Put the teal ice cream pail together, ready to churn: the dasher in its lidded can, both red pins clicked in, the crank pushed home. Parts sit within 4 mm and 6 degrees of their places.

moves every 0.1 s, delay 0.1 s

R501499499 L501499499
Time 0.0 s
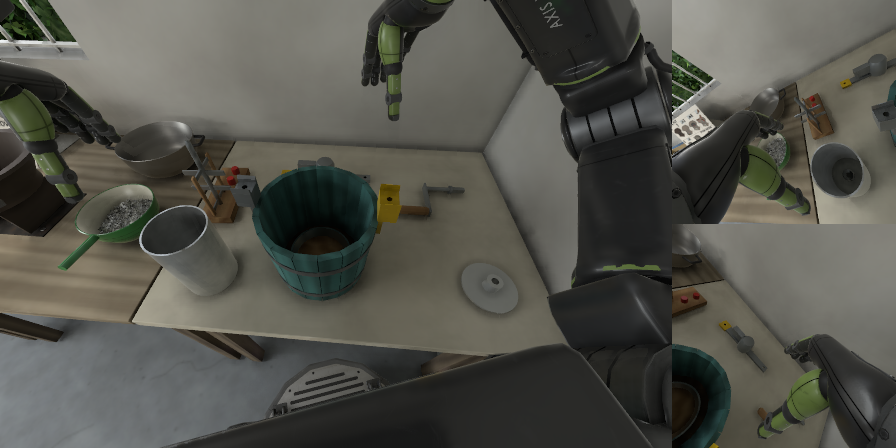C552 R517544347499600500478500598096t515488623i521606624m504606625r487607622l472604602e586540318 L423549313500600500522500402096t515512623i521394624m504394625r487393622l472396602e376550261

Lt500501499i500498499
Lt500508497i500491496m500495498r500498499
Lt499515492i500484491m500490494r500492495l499495497
Lt501520487i500478485m500481487r500485490l499489492
Lt502517486m500481486r500483488l498482484
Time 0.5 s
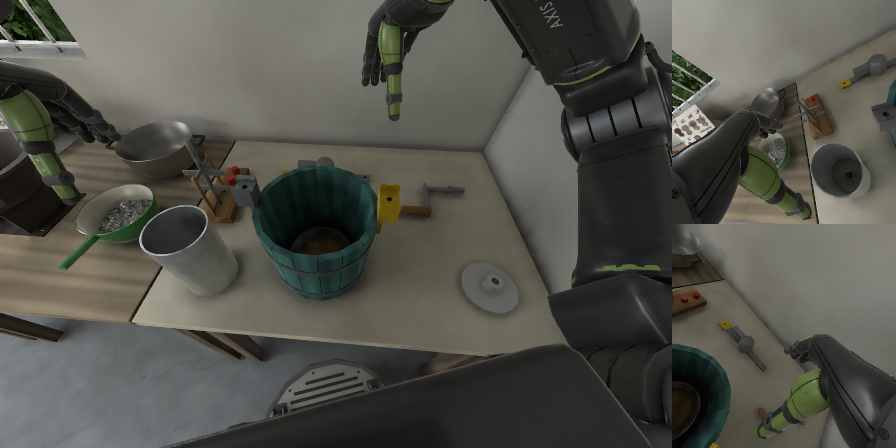C552 R518544347499600500478500598096t515488623i521606624m504606625r487607622l472604602e586540318 L423549313500600500522500402096t515519620i521389622m504389623r487391620l472395602e376550261

Lt500510490i500490489l499486487
Li500495494m500493494r500492494
Lt499501498r500494495l499496495
Lt500499501i500501501m500501501r500498498l500499499
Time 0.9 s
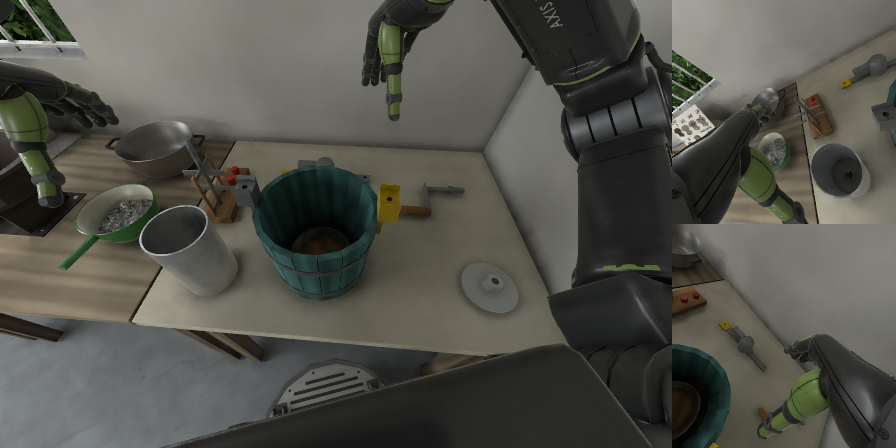C552 R518544347499600500478500598096t515488623i521606624m504606625r487607622l472604602e586540318 L423549313500600500522500402096t515536606i521371608m504371609r487374608l470378587e376550261

L501501499500502500500t500496505i500505505m500505505r500505504l501504504
L502504499500504500500i500505504r500505504e496501493
R500499499 L503510498500509500500t500496504i500505504m500506504r500504504e492500484
L505516498501515500500t500496503i500503503r500502502e489501476
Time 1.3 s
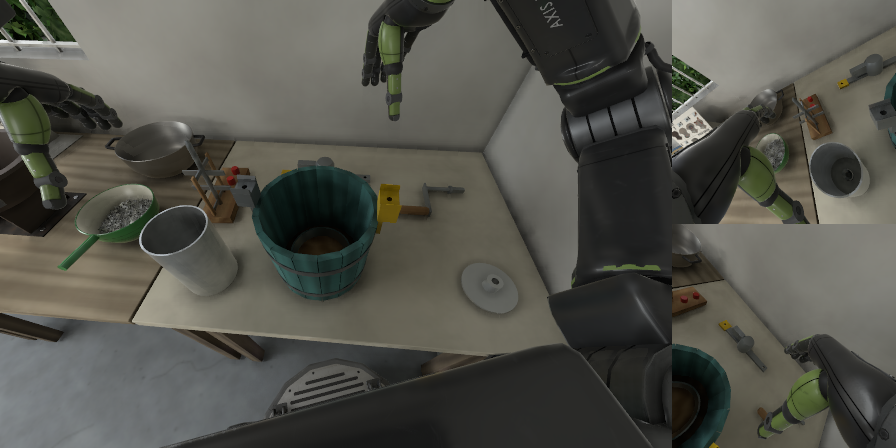C552 R518544347499600500478500598096t515488623i521606624m504606625r487607622l472604602e586540318 L424550313500600500519500402096t515533610i521374611m504374612r487375609l471380589e376550260

L507522498501520500500t500497501i500502502r500501501e490508477
L508526498500523500500t500489506i500507504m500504502e491514478
L508528499500523499500t500499501i500502501m500500501e495517483
L509528499500523499500t500494504i500505503m500502501e496520486
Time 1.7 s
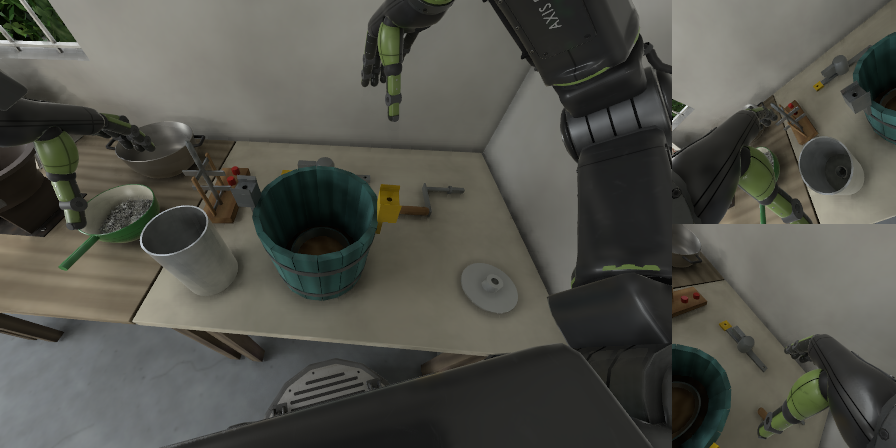C552 R517544347499600500478500598096t515488623i521606624m504606625r487607622l472604602e586540318 L426560313499600500490500400096t515528613i521379614m504378614r487377611l471381590e371553251

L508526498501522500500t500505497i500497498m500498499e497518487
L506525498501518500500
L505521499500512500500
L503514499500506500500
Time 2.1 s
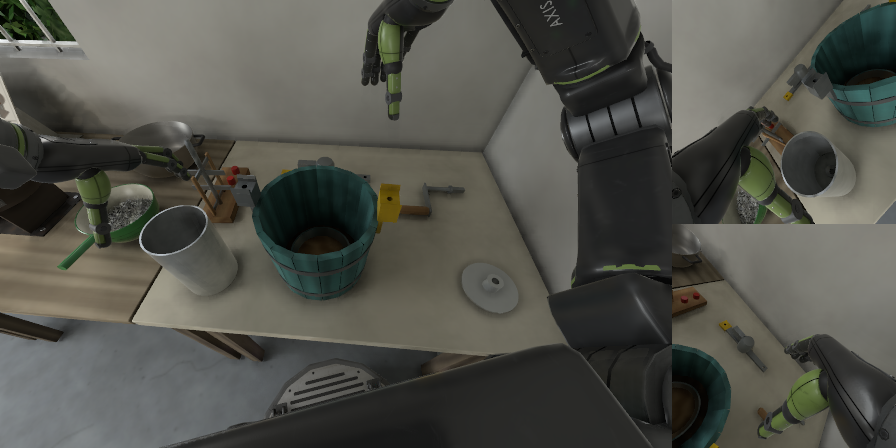C552 R517544347500600500478500598096t515488623i521606624m504606625r487607622l472604602e586540318 L430572313500600500459500409096t515527614i521379614m504378615r487377611l471381590e370560245

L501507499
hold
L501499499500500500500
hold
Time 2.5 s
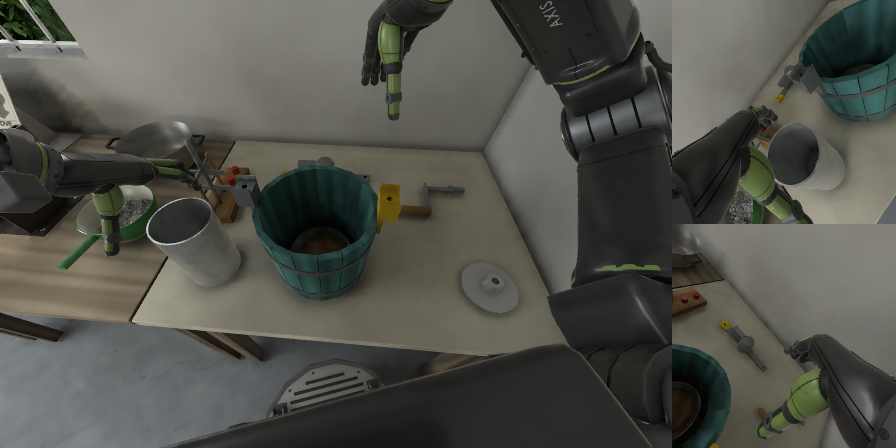C552 R517544347500600500478500598096t515488623i521606624m504606625r487607622l472604602e586540318 L430577313500600500454500411096t515529613i521378613m504377614r487377611l471381590e370562243

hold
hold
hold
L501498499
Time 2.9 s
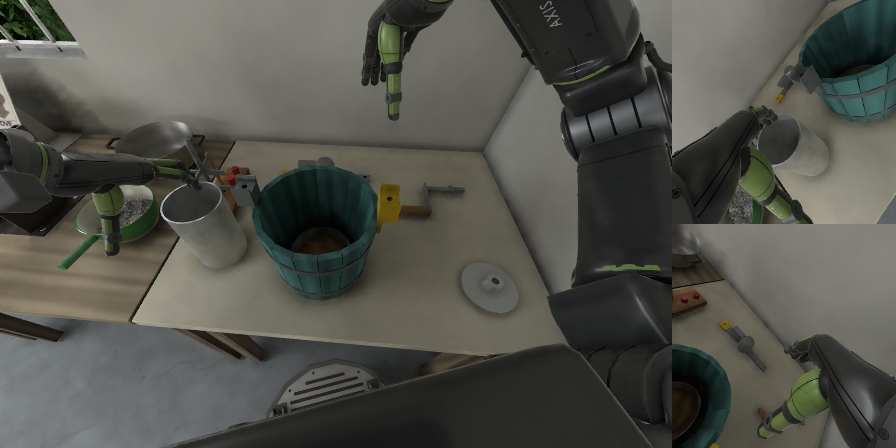C552 R517544347500600500478500598096t515488623i521606624m504606625r487607622l472604602e586540318 L430577313500600500454500411096t515529613i521378613m504377614r487377611l471381590e370562243

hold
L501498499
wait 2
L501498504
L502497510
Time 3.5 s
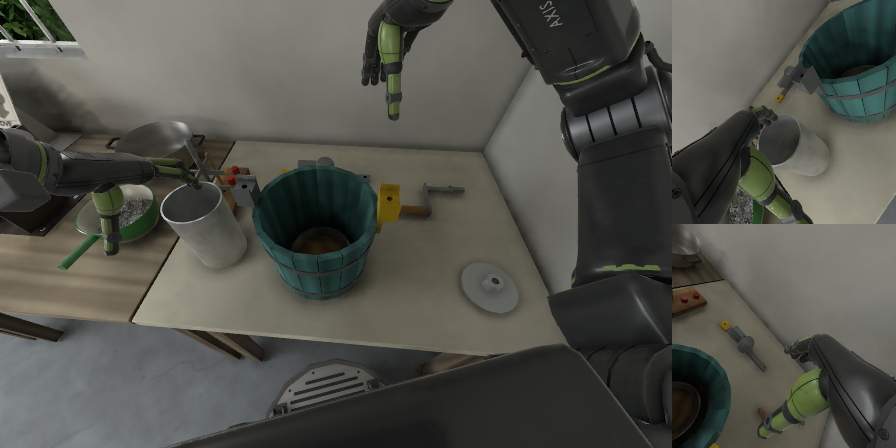C552 R517544347500600500478500598096t515488623i521606624m504606625r487607622l472604602e586540318 L430576313500600500454500411096t515529613i521378613m504377614r487377611l471381590e370562243

L504496520
L505495527
L505497529
L504501525
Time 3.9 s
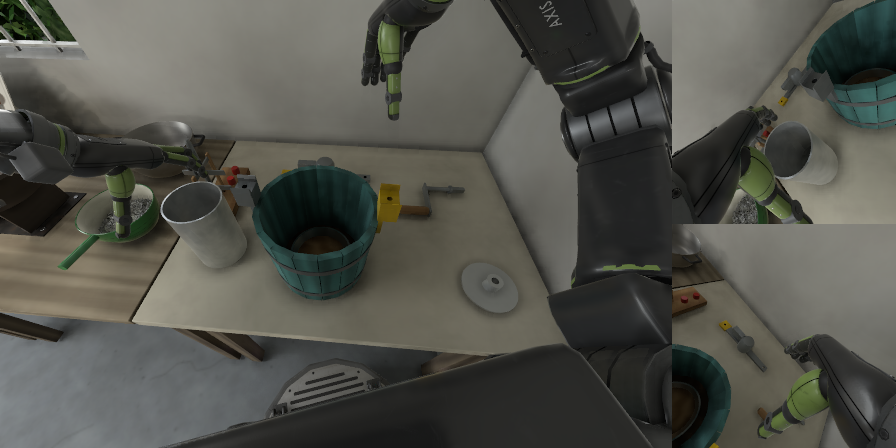C552 R517544347500600500478500598096t515488623i521606624m504606625r487607622l472604602e586540318 L432575321500600500454500411096t515529613i521378613m504377614r487377611l471381590e373563252

L503503516
L501503507
L500502501
hold
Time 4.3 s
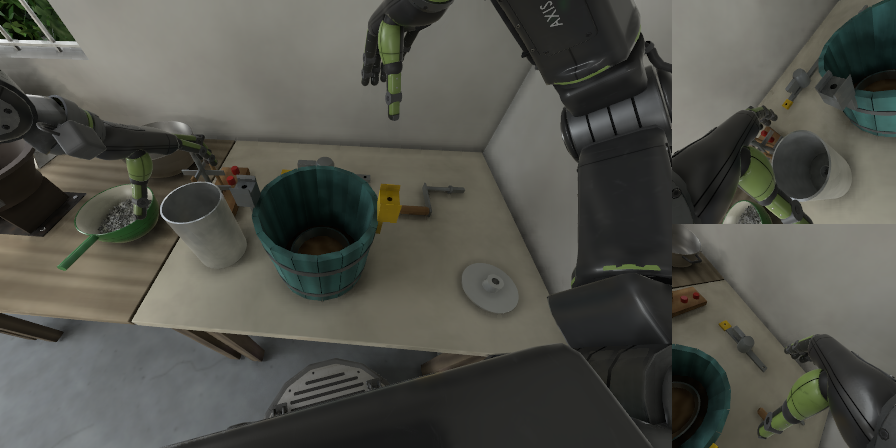C552 R517544347500600500478500598096t515488623i521606624m504606625r487607622l472604602e586540318 L433576329500600500454500411096t515529613i521378613m504377614r487377611l471381590e376564258

L501499499
hold
hold
L501501499
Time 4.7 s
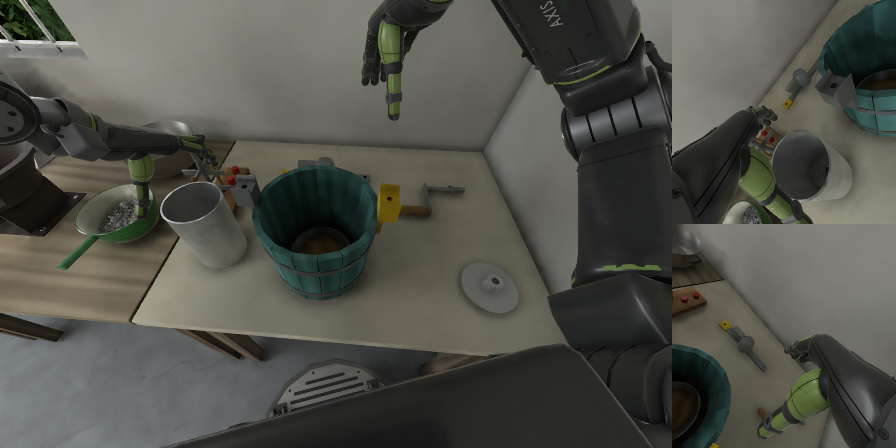C552 R517544347499600500478500598096t515488623i521606624m504606625r487607622l472604602e586540318 L433576329500600500454500411096t515529613i521378613m504377614r487377611l471381590e376564258

L502504498
L502508498
L503511498
L502514499
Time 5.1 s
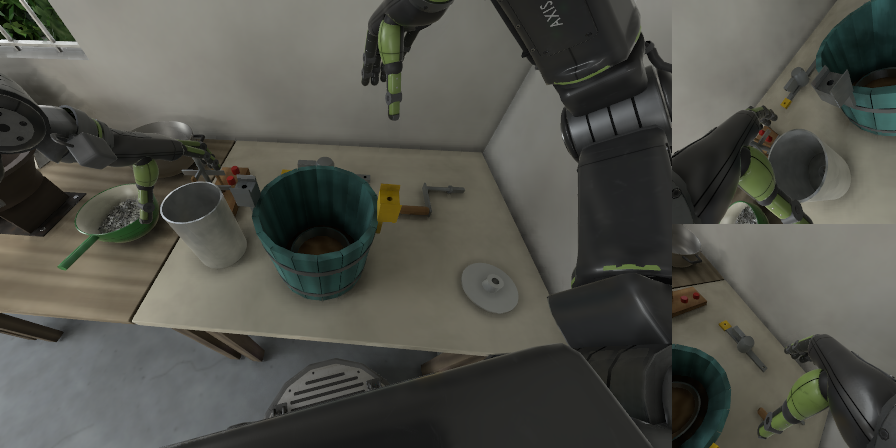C552 R517544347499600500478500598096t515488623i521606624m504606625r487607622l472604602e586540318 L433579329500600500454500411096t515529613i521378613m504377614r487377611l471381590e375565258

L501516499
L501515499
L501513499
L501509499
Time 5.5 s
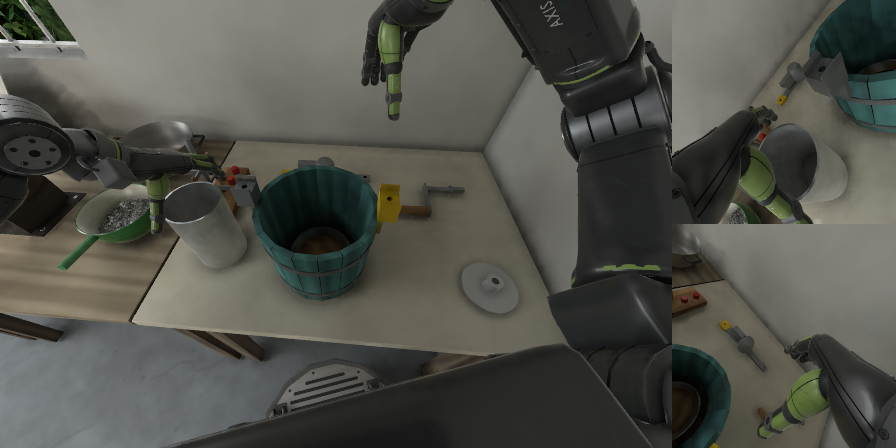C552 R517544347499600500478500598096t515488623i521606624m504606625r487607622l472604602e586540318 L434586329500600500454500411096t515529613i521378613m504377614r487377611l471381590e375568256

L500505499
L500502499
hold
hold
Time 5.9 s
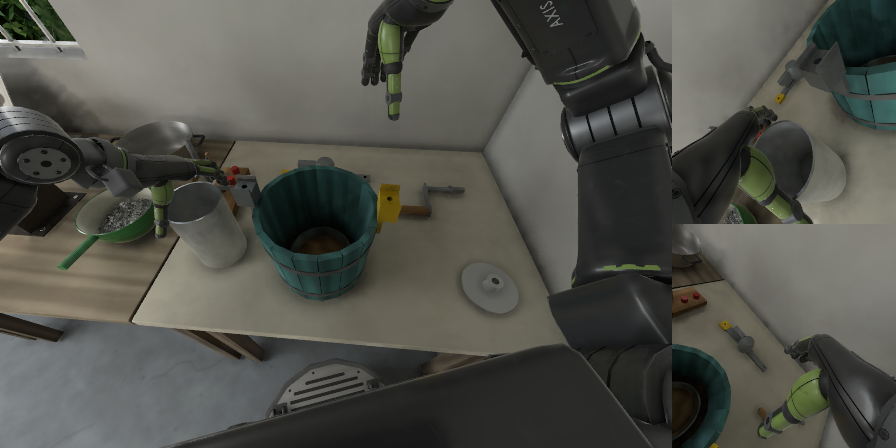C552 R517544347499600500478500598096t515488623i521606624m504606625r487607622l472604602e586540318 L434589329500600500454500411096t515529613i521378613m504377614r487377611l471381590e375569255

hold
Lt500495504i500511508m500511508r500512508l501508507
Lt500490506
Li500512508m500512508r500512508l501508507
Lt500493504i500513506m500513505r500512505l500511508
Lt500503499i500501500m500512503r500512503l500511507
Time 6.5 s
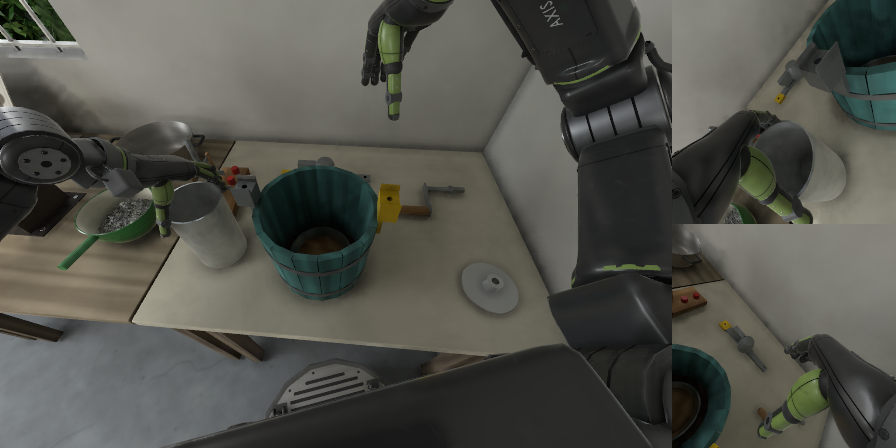C552 R517544347499600500478500598096t515488623i521606624m504606625r487607622l472604602e586540318 L434589329500600500454500411096t515522618i521387620m504388622r487388619l472389597e375569255

Lt500508495m500511502r500511501l500510506
Lt500497500i500505502m500498500r500502500l500502502
Lt500482506i500513505m500502501
Lt501469509i499520506m500505501
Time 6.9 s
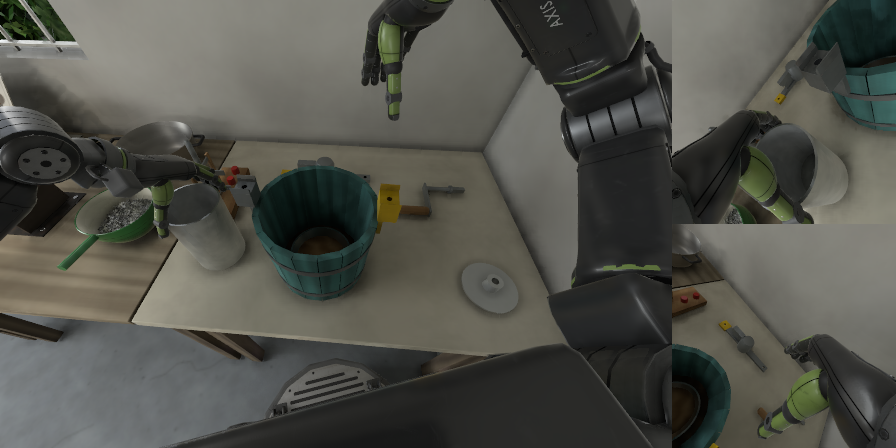C552 R517544347499600500478500598096t515488623i521606624m504606625r487607622l472604602e586540318 L434589329500600500454500411096t515526615i521389621m504397625r487401621l472400604e375569255

Lt501467508i499521505m500508501
Lm500509501
L501499500i499523506m500511501
L501496500t499475505i499525506m501513501r500505501
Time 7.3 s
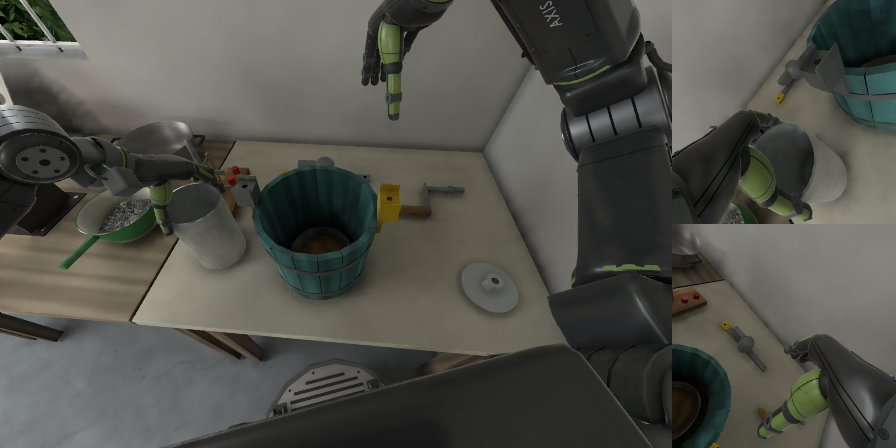C552 R517544347499600500478500598096t515488623i521606624m504606625r487607622l472604602e586540319 L434588329500600499454499411096t517516620i522390622m504394625r487397621l472398604e375569255

L501492500
L501487500t496477503i498529507r501506501
L501484499
L501486499t494477503
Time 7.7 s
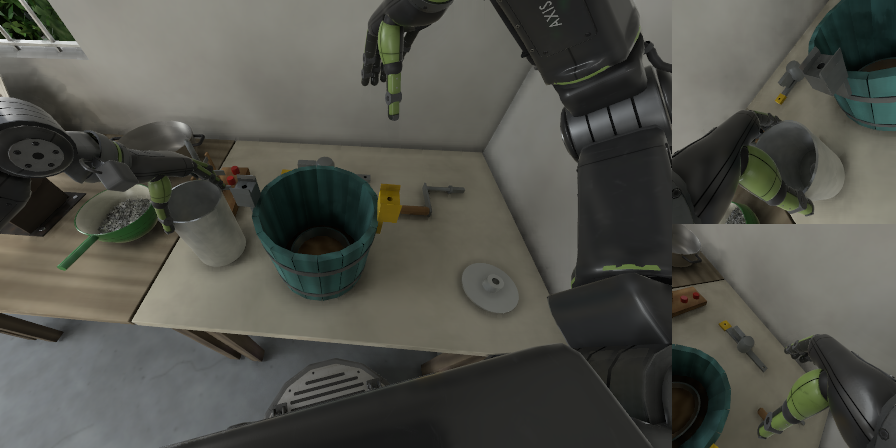C552 R517544347500600500478500598096t515488623i521606624m504606625r487607622l472604602e586540318 L434586328500600499454499411096t519514622i522388622m503393625r487397621l472398604e375568255

L501490499
Lt494478502i498529506m502515501
hold
Lt493479502i498527506
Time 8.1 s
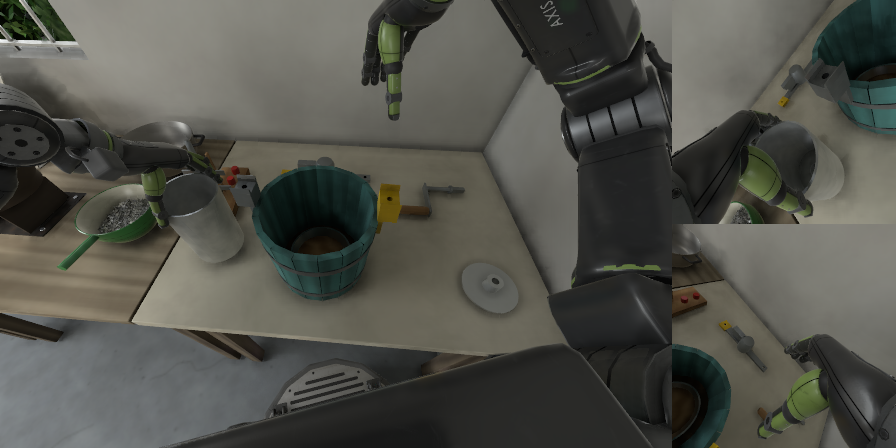C552 R517544347499600500478500598096t515488623i521606624m504606625r487607622l472604602e586540318 L434582329500600500454500411096t518514622i522389622m503393625r487397621l472398604e375567256

hold
R501498499 L501496499
R501493499e500494500 L501492499t494480502i497528506m502516501r502507502e500492500
R501487499e500488500 L501486499e499485499
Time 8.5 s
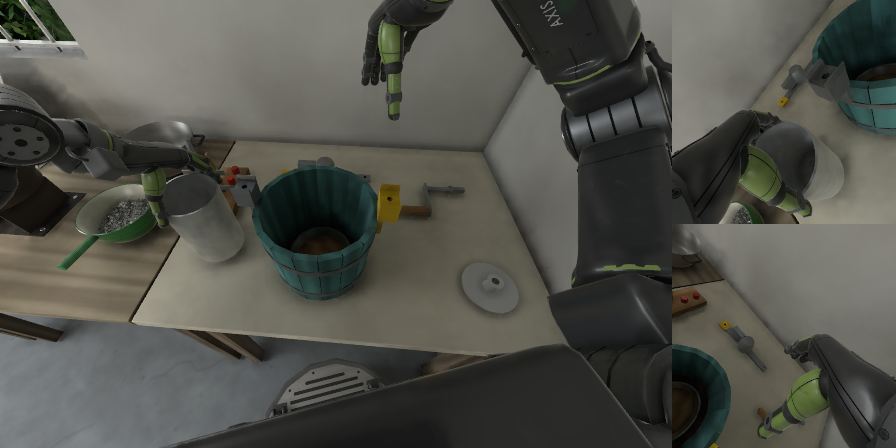C552 R518544347500600500478500598096t515488623i521606624m504606625r487607622l472604602e586540318 L434582328500600500454500411096t516514622i523390622m504392625r487397621l472398604e375567257

R500481498e500483500 L500480499t494481502r502508502e500481500
R501477498e499480500 L500476499e501480502
R501475499e499478500 L501473499e501479502
R501477499e499478500 L501475499e501479502
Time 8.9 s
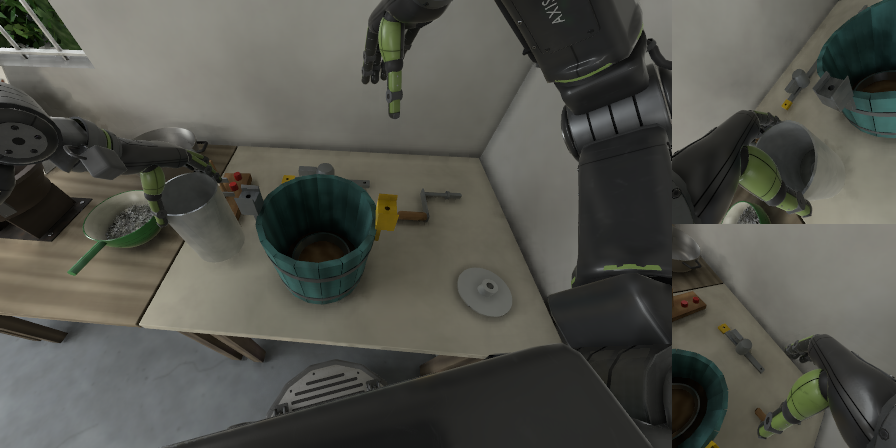C552 R518543346499600500478500598096t515488623i521606624m504606625r487607622l472604602e585539318 L434582329500600500454500411096t516514622i522390622m504392625r488397622l472398604e375566257

R500478499e500479500 L501477499e500479501
R500479499e499480500 L501478499e500479501
R501480499e500482500 L501479499e500481501
R501481498e500483500 L500480499e501483501
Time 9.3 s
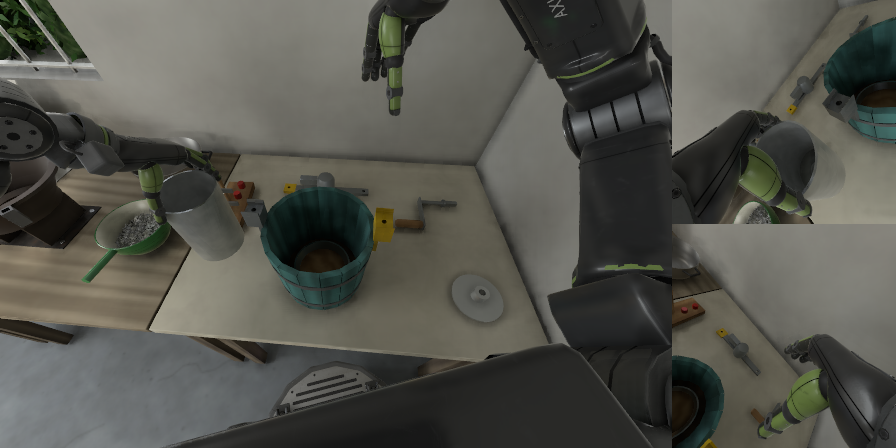C552 R517542347499600500478500598096t515488623i521606624m504606625r487607622l472604602e585538318 L434581328500600500454500411096t516514622i522390622m504392625r488397622l472398604e375566257

R501482498e500483500 L500480499t494482502i497529506m502517501e500483500
R501482499e500484500 L501481499e500482500
R501482499e500484500 L501481499e500483501
R501484499e500485500 L501483499e501485501
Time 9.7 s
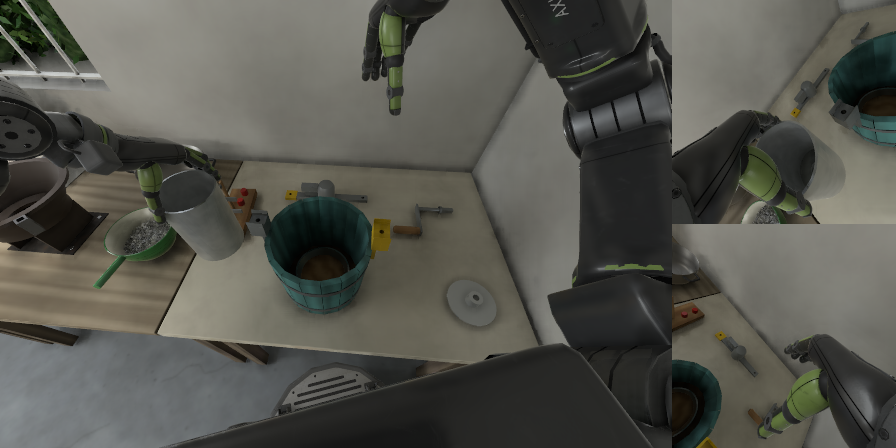C552 R518542346500600500478500598096t515488623i521606624m504606625r487607622l472604602e585538318 L434580328500600500454500411096t516514622i522390622m504392625r488397622l472398604e375565257

R501483499e500484501 L501482499e501484500
R501479499e500481501 L501478499e501480501
R501478498e500479500 L501476499e500478500
R501479498e500479500 L501477498e500479500
